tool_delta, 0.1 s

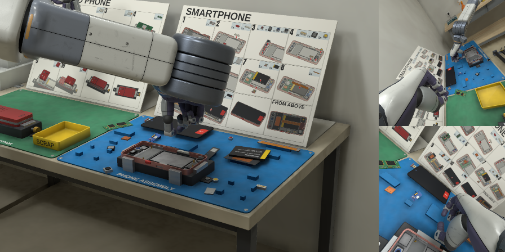R -33 520 1293, -2 100 -4, 49 5 87, 5, tips 18 32 107, 18 62 108, 6 43 74, -9 40 65, -21 39 59. L -302 333 1494, 17 98 -11, -94 20 29, 0, tips 14 -39 123, 21 -48 125, 4 -49 124, -12 -51 122, -28 -53 110. Base. Camera 561, 0 36 93, 100 1 0

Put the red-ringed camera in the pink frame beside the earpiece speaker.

R472547501497500493499t500500500i500500500m500500500r499501501l501500501 L500500500t500497499i501498500m500500500r500500500l500500500 B500500500
